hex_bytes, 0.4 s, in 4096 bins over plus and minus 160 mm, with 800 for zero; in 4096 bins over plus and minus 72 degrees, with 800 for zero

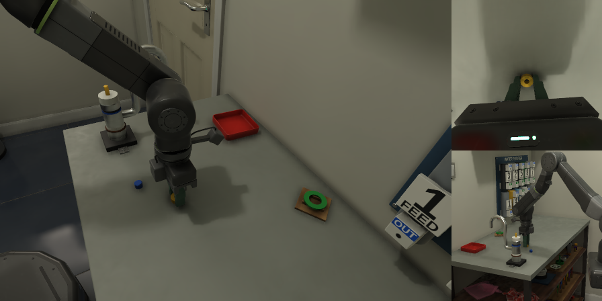R -75 466 374, 0 100 0, 50 0 -87, 25. Base. Camera 481, 5 66 75, 100 -7 0

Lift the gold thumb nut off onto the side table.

800800800800800800811800800800
